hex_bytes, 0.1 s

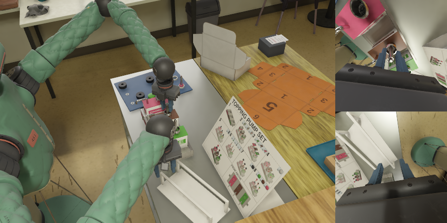R -61 882 657, 0 100 0, -95 0 -32, 46. L -57 921 1026, 0 100 -1, 88 0 -48, 26. Camera 1082, -4 68 74, 100 6 0

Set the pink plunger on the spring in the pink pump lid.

8008008008008008009577FC7FB7A9800800800C42
